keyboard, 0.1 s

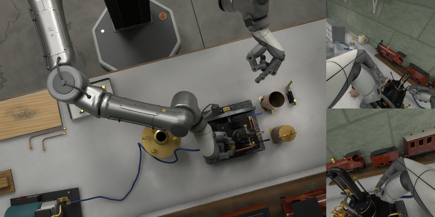R 227 1065 0, 77 64 -4, -5 0 -100, 0, tips 17 40 134, 18 61 135, 7 48 68, -11 47 60. L 287 946 204, -27 60 -75, -94 0 34, 0, tips 23 -48 86, 19 -52 134, 7 -47 80, -11 -43 72. Camera 1322, 0 99 12, 100 0 0

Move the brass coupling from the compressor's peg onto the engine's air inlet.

R> f5
